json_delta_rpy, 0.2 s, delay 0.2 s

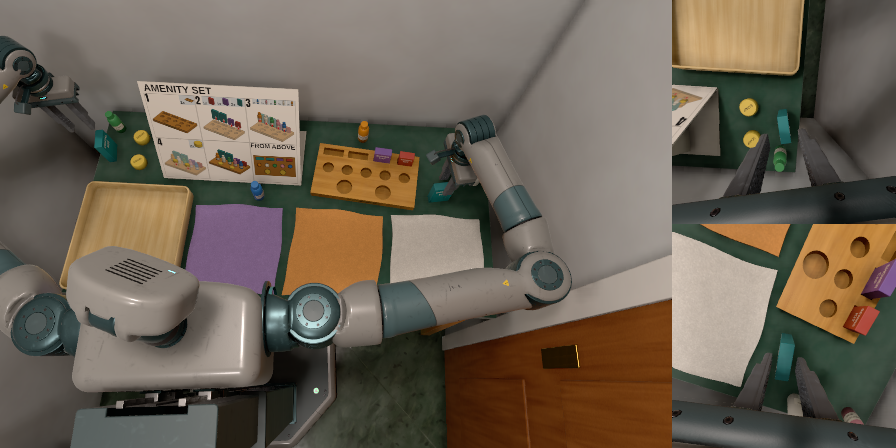R 460 -600 103, 0 0 -100, 100 10 0, 36. L 634 400 178, 0 0 -100, -11 99 0, 44. Base. Camera -30 -275 1161, 34 -1 -94, -3 -100 0

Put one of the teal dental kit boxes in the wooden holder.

{"right": {"position": {"x": 0.3, "y": 0.1, "z": -3.5}}}
